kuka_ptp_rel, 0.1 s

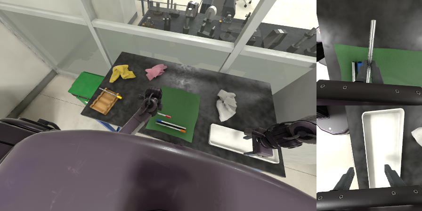R joints -49 110 7 116 -45 -6 36, 329 -388 933, 0 0 -100, 100 -4 0, 71. L joints -2 3 -23 97 24 -94 84, 421 118 863, 0 0 -100, 100 -10 0, 9. Torso joints 867. Base. Head 15 62. Camera 117 14 1558, 45 12 -88, 26 -97 0

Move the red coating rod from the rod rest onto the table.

L: PTP_REL {A1 1.20, A2 -0.69, A3 -3.01, A4 -1.76, A5 1.09, A6 0.47, A7 2.42}
L: GRIP(6.3)
